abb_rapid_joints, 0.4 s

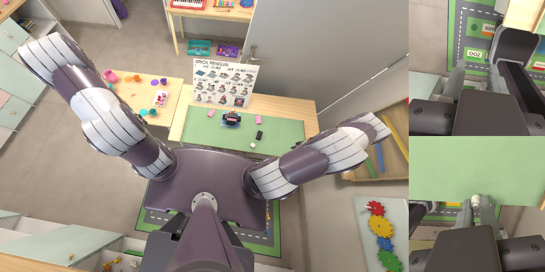R joints 54 54 37 73 -1 15 -68, 292 -508 52, 0 0 -100, 26 -97 0, 14. L joints 49 13 40 117 0 10 -49, 232 387 209, 0 0 -100, 0 -100 0, 36. Torso joints 846. Base. Camera -3 7 898, 36 6 -93, 16 -99 0
T_ROB_R: MoveAbsJ [53.8,53.9,37.1,73.4,-0.5,15.3,-68.3], vmax, fine, tool0;
T_ROB_R: g_MoveTo 14.4;
T_ROB_L: MoveAbsJ [49.3,13.3,39.9,117.3,-0.4,9.7,-49.2], vmax, fine, tool0;
T_ROB_L: g_MoveTo 35.6;
Set_torso [845.5];
Set_base [0.0,0.0,0.0];

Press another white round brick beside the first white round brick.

T_ROB_R: MoveAbsJ [37.8,42.8,40.7,84.1,0.1,12.6,-73.4], vmax, fine, tool0;
T_ROB_R: g_MoveTo 0.4;
T_ROB_L: MoveAbsJ [49.3,13.2,39.9,117.3,-0.2,9.7,-49.3], vmax, fine, tool0;
Set_base [0.0,0.2,0.0];
